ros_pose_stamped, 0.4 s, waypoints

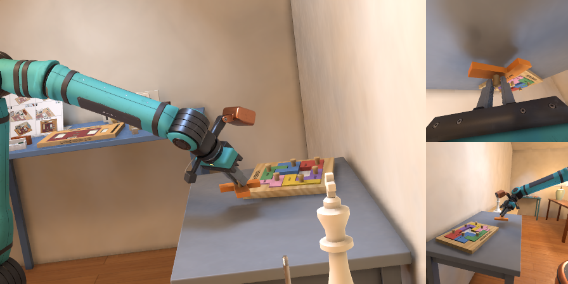R 784 -46 90, 45 47 -76, -72 69 1, 16. Camera 838 -1737 551, -6 98 -20, 99 3 -14
pose: {position: {x: 0.7844, y: -0.0462, z: 0.0904}, orientation: {x: -0.366, y: 0.863, z: 0.139, w: 0.321}}
gripper: {position: 0.0164}

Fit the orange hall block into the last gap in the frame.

pose: {position: {x: 0.8306, y: 0.0247, z: 0.0903}, orientation: {x: -0.129, y: 0.928, z: 0.046, w: 0.347}}
gripper: {position: 0.0004}
